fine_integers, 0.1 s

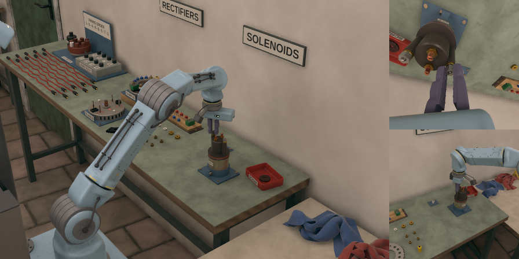R 654 123 165, 0 0 -100, -54 84 0, 11. Camera -399 -1164 1080, 53 70 -48, 79 -61 -1
65362,12343,16505,8881,-30104,-28,1117

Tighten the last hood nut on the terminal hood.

65649,12388,16505,1742,-31273,42,674
